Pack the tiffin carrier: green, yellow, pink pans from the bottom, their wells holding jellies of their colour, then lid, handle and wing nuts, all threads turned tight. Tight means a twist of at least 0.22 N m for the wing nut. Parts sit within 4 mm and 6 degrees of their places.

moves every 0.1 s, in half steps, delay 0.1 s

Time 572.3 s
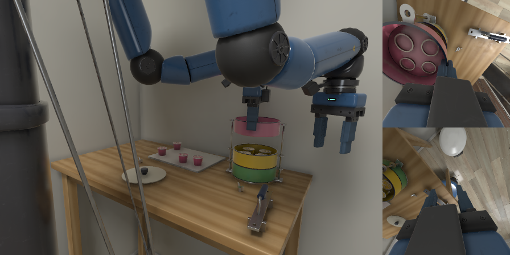C511 R584536381500600500551500414050e521487333 L548533425500600500455500411004e470488413

hold
L500498500
hold
L502500499
L502504499502498499500
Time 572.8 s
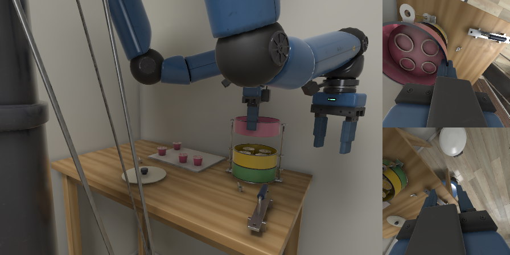C511 R584536381500600500551500414050e521487333 L548533425500600500455500411004e470488413

L500508500
L498514501
L498526501
L498538501
L500544500
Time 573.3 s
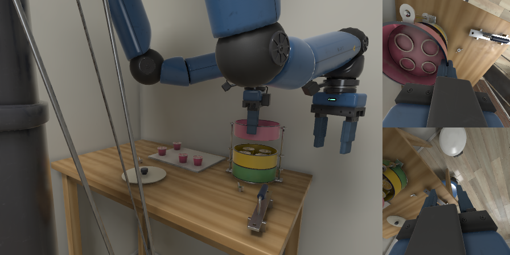C511 R584536381500600500551500414050e521487333 L548537425500600500455500411004e470488412

L500542500
L500532500
L499522498
L499512498
hold
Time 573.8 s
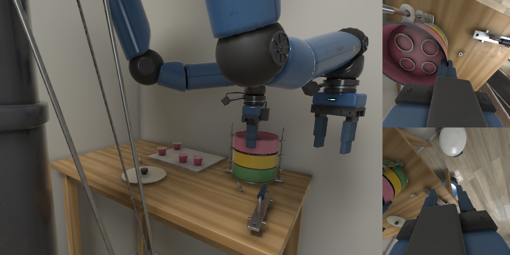C511 R584536381500600500551500414050e521487333 L548548425500600500455500410004e469488412

hold
L498500501502500499540
L498500501500500500540
L500500500500500500540
L500500500500500500540
L500500500500500500540
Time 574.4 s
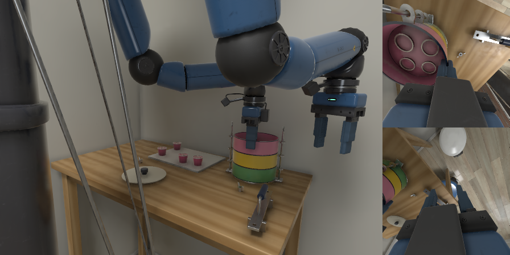C511 R584536381500600500551500414050e521487333 L548548424500600500455500410008e469488412

L500500500500500500528
hold
hold
hold
hold
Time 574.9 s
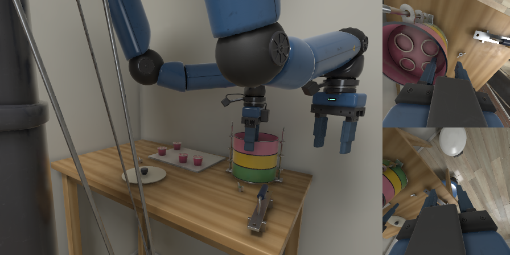C511 R584536381500600500551500414050e521487333 L548548424500600500455500410051e469488412

hold
L500482500
L498454501
L483440506500506500500
L456444516500514500500
L430462525500520500500
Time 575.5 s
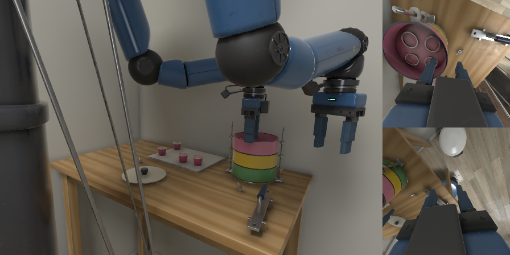C511 R584536381500600500551500414050e521487333 L547540425500600500454500411051e468488412

L408482531500522500500
L401500544501524502500
L407512555501524502500
L421524565501524502500
L435534574500524500500
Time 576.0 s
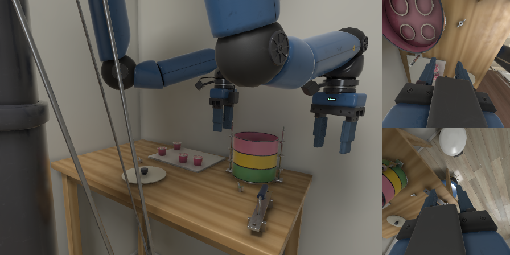C511 R584536381500600500551500414050e521487333 L524536436501600500436500423051e449492411

L447546581500524500500
L456556581501524502500
L465568572501524502500
L475584556503524501500
L484582535502520499500
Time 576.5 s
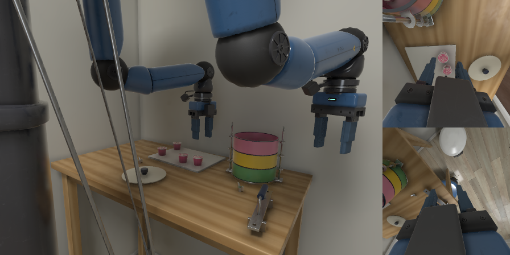C511 R584536381500600500551500414050e521487333 L510550456500600499421500439051e445492410

L492566515502514499500
L498542505502508499500
L500518500
hold
L500500500
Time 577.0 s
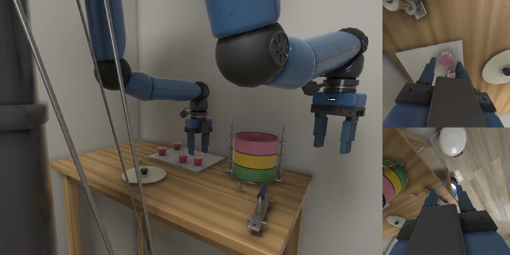C511 R584536381500600500551500414050e521487333 L508564461500600500414500449051e446492411

hold
hold
L500518500
L500536500
L500532500
L500520500
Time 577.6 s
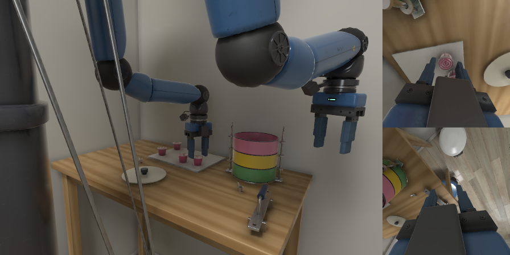C511 R584536381500600500551500414050e521487333 L508569461500600500414500449051e447492412

L500510500
hold
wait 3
L500500500500500500497
L500500500500500500496
hold
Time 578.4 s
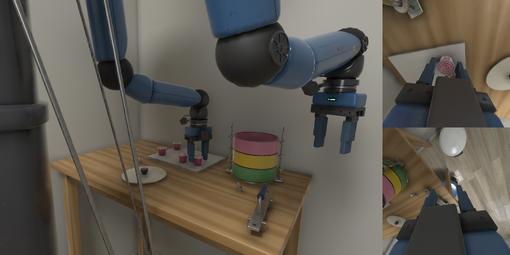C511 R584536381500600500551500414050e521487333 L508571461501600500414501449051e447492412

hold
L500498500500500500497
hold
L500500500500500500497
hold
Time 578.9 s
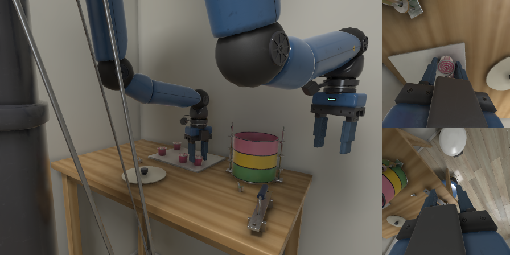C511 R584536381500600500551500414050e521487333 L508571461501600500414501449044e447492412

L500500500500500500497
hold
L500488500
L500466500
L505442493500504500500
L513422482500506500500
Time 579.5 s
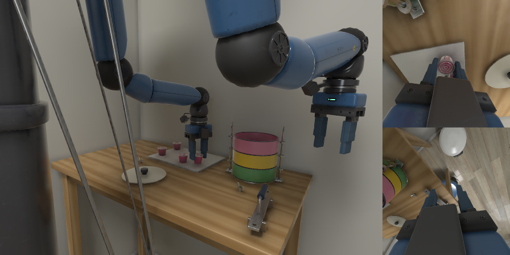C511 R584536381500600500551500414050e521487333 L508568461501600500414501449040e447492412

L523414470501508502500
L534418458499508503500
L544426446498508501500
L550436440500508500500
L558444438500508500500
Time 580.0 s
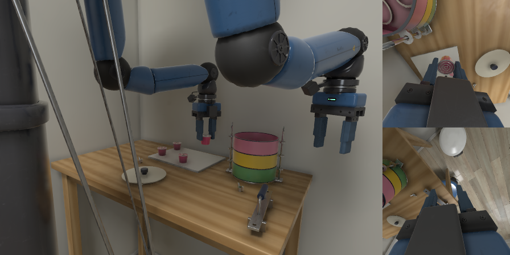C511 R584536381500600500551500414050e521487333 L515546451500600500411500455040e446492411

L565450439498508501500
L575458445497508499500
L585470456497508499500
L593482466500508500500
L599492474500508500500
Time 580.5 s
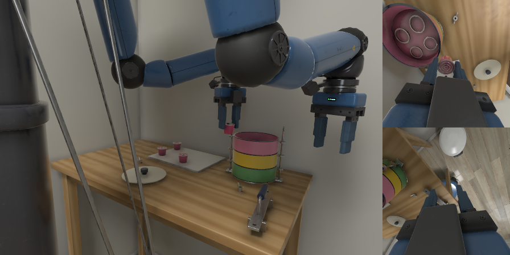C511 R584536381500600500551500414050e521487333 L534534436500600500407500462040e459490414

L597504479500508500500
L591520485499508498500
L564534489499506498500
L531544495
L506536499
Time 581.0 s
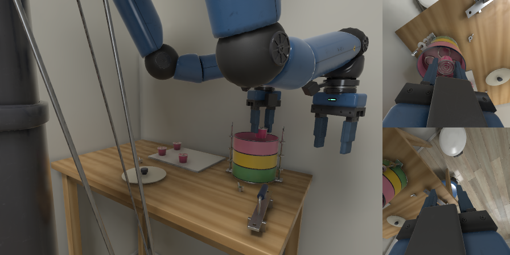C511 R584536381500600500551500414050e521487333 L558537431499600500405500469040e480484416

L498516501
hold
L498500501
hold
hold
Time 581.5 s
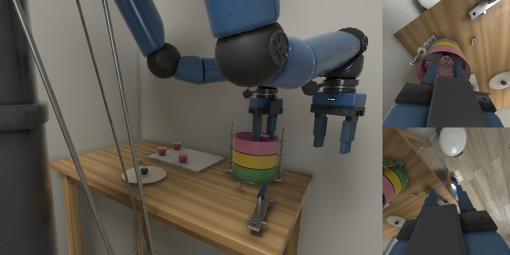C511 R584536381500600500551500414050e521487333 L559542431500600500405500469040e481483416

hold
L498514501
L498528501
L500528500
L500518500
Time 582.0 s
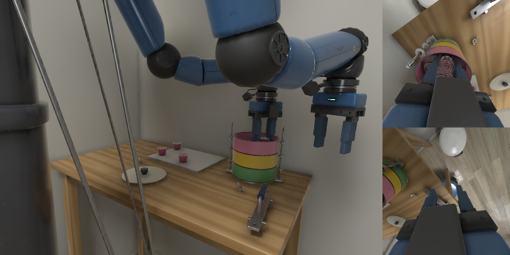C511 R584536381500600500551500414050e521487333 L559545431500600500405500469040e481483416

L500508500
hold
hold
L499502498500502500510
hold
L500502500500500500500
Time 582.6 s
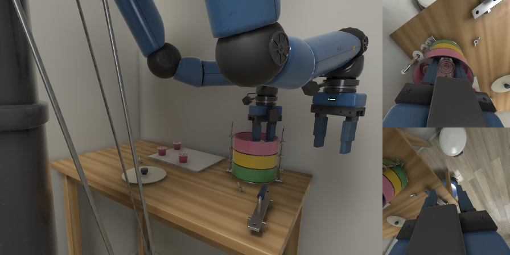C511 R584536381500600500551500414050e521487333 L559548431500600500405500469040e481483416

L500500500
L500484500
L500462500
L481452503
L454454510
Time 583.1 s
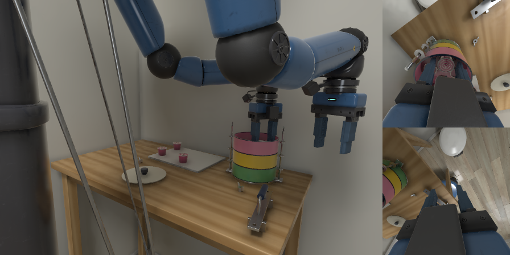C511 R584536381500600500551500414050e521487333 L559544431500600500405500469050e481483416

L427466515
L409480520500502500500
L400492524
L400500524
L403506530
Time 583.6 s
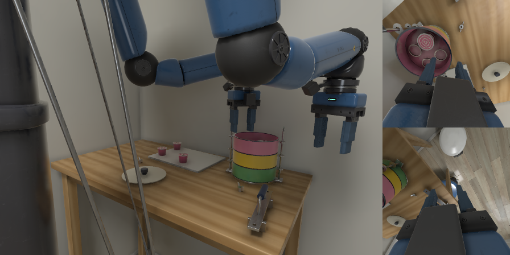C511 R584536381500600500551500414050e521487333 L540536436501600500405501470050e463490414

L407510537499502503500
L413514545
L417520554
L423524560
L429528563502502499500
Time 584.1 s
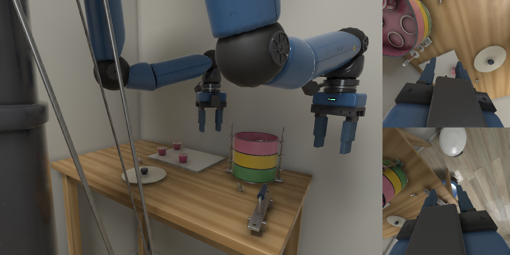C511 R584536381500600500551500414050e521487333 L515540447500600499404500471050e445492410

L433536566
L437544566501502502500
L446556557
L459572546
L471574531
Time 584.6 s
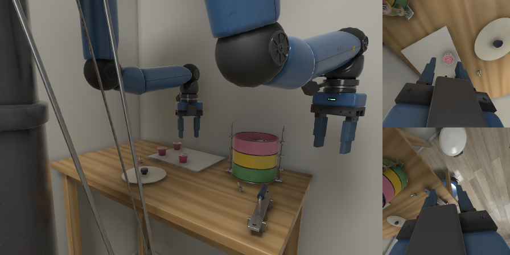C511 R584536381500600500551500414050e521487333 L497551464500600499404500472050e441492407

L487562514
L497540504
L501516502
hold
hold
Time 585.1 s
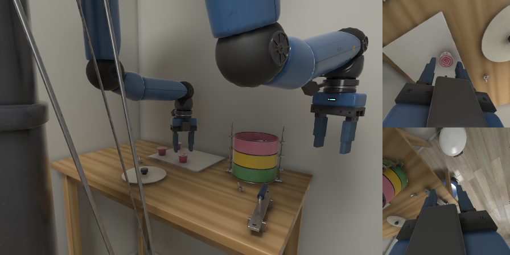C511 R584536381500600500551500414050e521487333 L493564468500600500404500472050e442492408

hold
L500518500
L500536500
L500534500
L500522500
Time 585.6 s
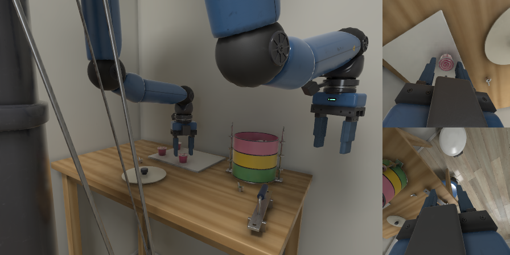C511 R584536381500600500551500414050e521487333 L493569468500600500404500472050e443492409

L500510500
hold
hold
hold
L500500500500502500500
L500500500500502500497
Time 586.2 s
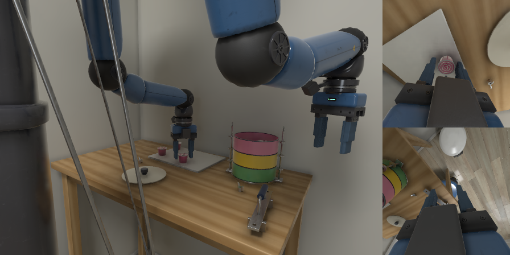C511 R584536381500600500551500414050e521487333 L493571468500600500404500472050e443492409

hold
hold
hold
hold
L500500500500500500497
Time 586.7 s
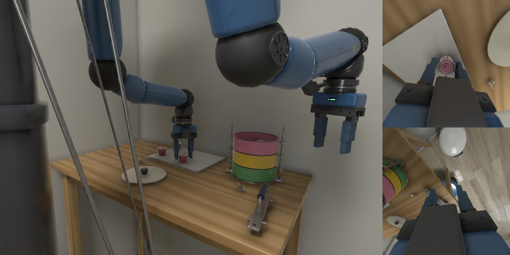C511 R584536381500600500551500414050e521487333 L493572468500600500404500473047e443492409

hold
L500498500500500500497
hold
L500500500500500500497
hold
hold
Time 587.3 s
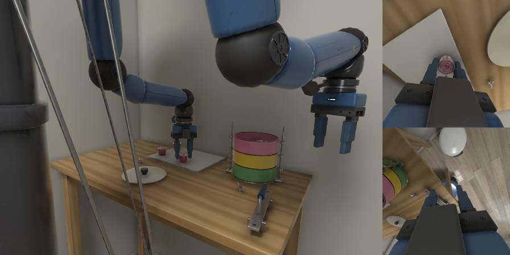C511 R584536381500600500551500414050e521487333 L493571468500600500404500473040e443492409

L500486500
L500462500
L512436498
L532416497500498500500
L555410497
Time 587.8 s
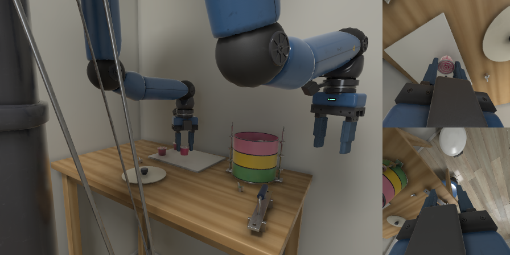C511 R584536381500600500551500414050e521487333 L495561468500600500404500473040e442492408

L574420496500498500500
L588432495
L594440494
L597446495
L598446494500498500500
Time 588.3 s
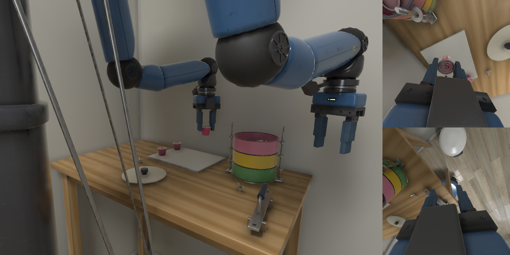C511 R584536381500600500551500414050e521487333 L517541466500600500404500472040e453491417

L598446490
L597450484
L593458470499498498500
L586470449
L568500440
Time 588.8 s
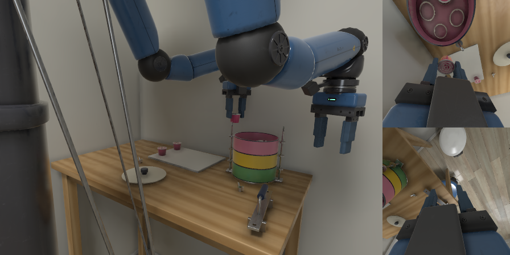C511 R584536381500600500551500414050e521487333 L544528461500600500405500470040e473485425

L548542444
L526568459
L509566482
L499548498
L498522501
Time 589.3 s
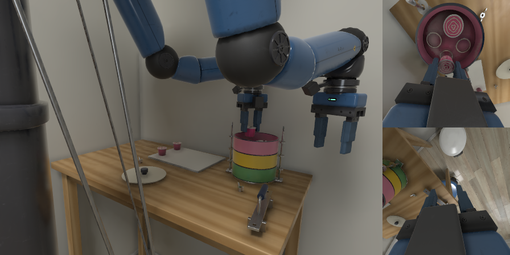C511 R584536380500600500551500414050e521487333 L553541450500600500405500470040e479483422

hold
L500498500500498500500
hold
L500498500500500500500
hold
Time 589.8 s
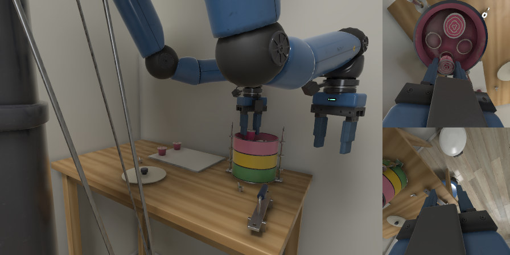C511 R584536381500600500551500414050e521487333 L553542450500600500405500469040e478484422

L498508501
L498522501
L498526501
L500522500
L500514500
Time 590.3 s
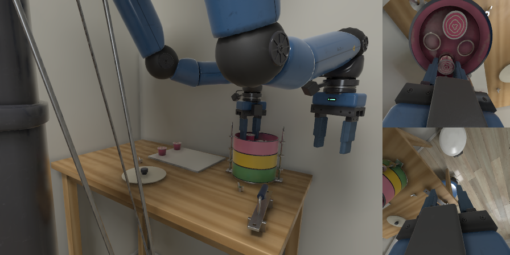C511 R584536381500600500551500414050e521487333 L553547451500600500405500469040e478484422

hold
hold
L499500498502500499510
hold
L500500500500500500500
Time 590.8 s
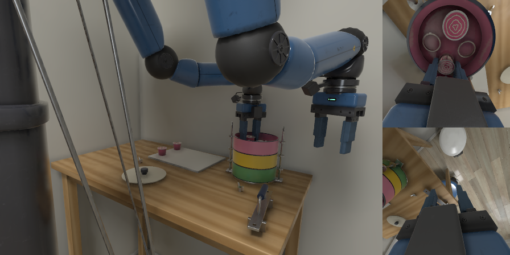C511 R584536381500600500551500414050e521487333 L553548451500600501405501469040e478484422

hold
L500500500
hold
L500496500
L500474500
L498446501
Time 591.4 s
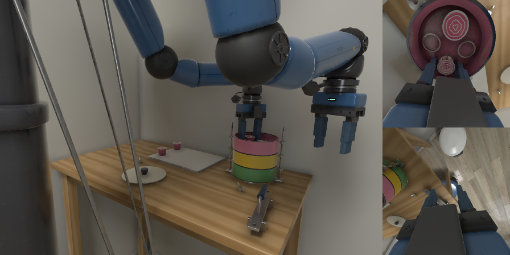C511 R584536381500600500551500414050e521487333 L553548451500600501405501469050e478484422

L494424510500496500500
L484414522500494500500
L467434546500494500500
L450464569498494501500
L434490572498494501500
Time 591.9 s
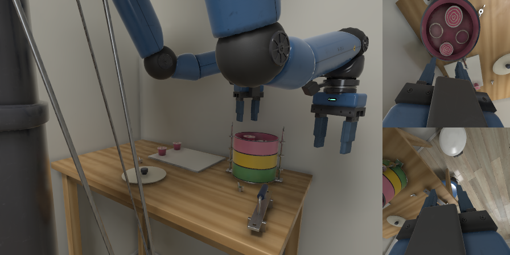C511 R584536380500600500551500414050e521487333 L550530456501600501406501466050e477484424

L423506564500496500500
L415518553501496502500
L409522542501494502500
L406526532500494500500
L406528528500494500500
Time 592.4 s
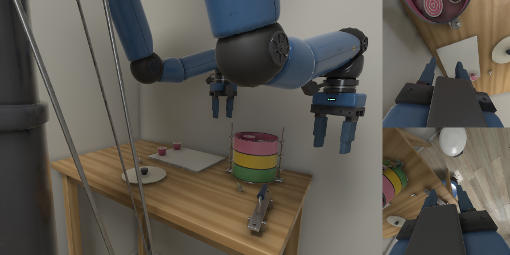C511 R584536381500600500551500414050e521487333 L528531473501600500408501461050e465488425

L405528526501494502500
L406526528501494502500
L406526528501494502500
L406528528501494502500
L406530528500494500500
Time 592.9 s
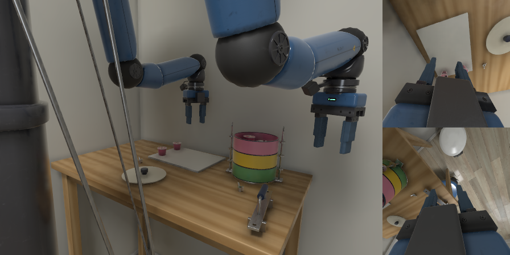C511 R584536381500600500551500414050e521487333 L502539480500600500410500456050e451491419

L405530526500496500500
L408536527501496502500
L414548526501494502500
L430564522501494502500
L446574517501494502500
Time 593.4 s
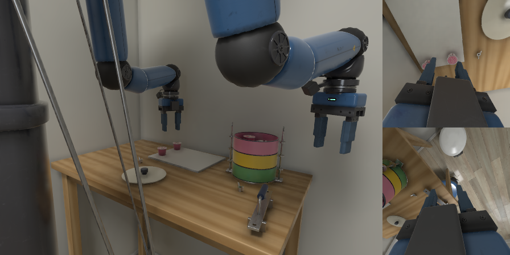C511 R584536381500600500551500414050e521487333 L477549488501600500412500452050e445492415

L469568509
L488552504
L498528501
hold
hold
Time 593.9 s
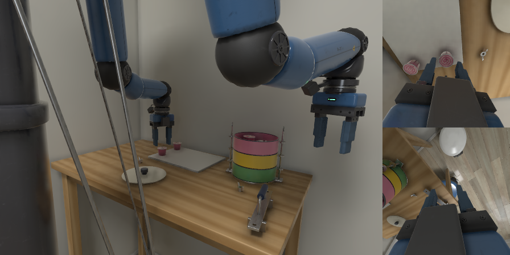C511 R584536381500600500551500414050e521487333 L469564490500600500414500449050e445492415

L499498498500498500500
hold
L500500500
L500504500
L500518500
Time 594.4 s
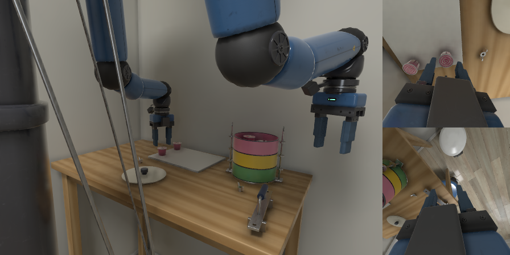C511 R584536381500600500551500414050e521487333 L469564490500600500414500449050e445492415

L500532500
L500532500
L500522500
L500510500
hold
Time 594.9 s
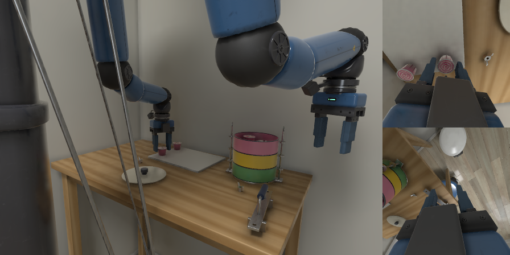C511 R584536381500600500551500414050e521487333 L469571490500600500414500449050e445492417

hold
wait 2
L500500500500500500497
L500500500500500500496
hold
L500498500500500500497
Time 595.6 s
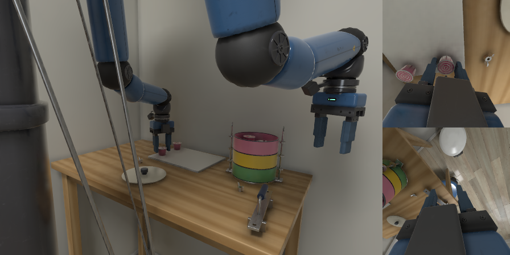C511 R584536381500600500551500414050e521487333 L469571490500600500414500449046e445492417

hold
L500500500500500500497
L500500500
L500500500500500500497
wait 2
L500486500
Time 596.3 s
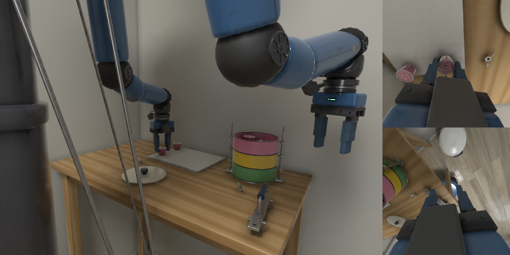C511 R584536381500600500551500414050e521487333 L469571490500600500414500449040e445492417

L502464499500496500500
L513440495500486500500
L535422489500476500500
L559424479500470500500
L578438473500466500500
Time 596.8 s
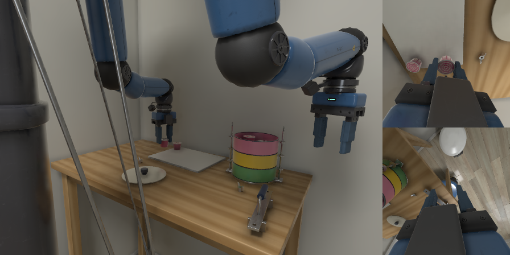C511 R584536381500600500551500414050e521487333 L473559489500600500420500440040e445492415

L591454471499464498500
L599466469499466498500
L600472467497466499500
L602474466498466501500
L602474467500466500500
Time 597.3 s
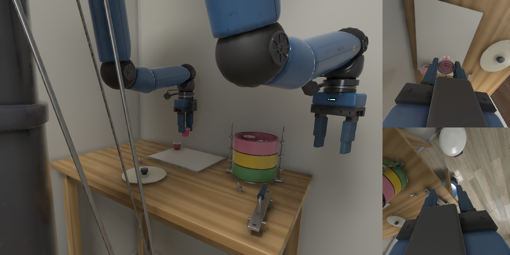C511 R584536381500600500551500414050e521487333 L497547481500600500443500418040e449491417

L602474467499466498500
L600474467499466498500
L600472467499466498500
L600472467499466498500
L600474467499466498500
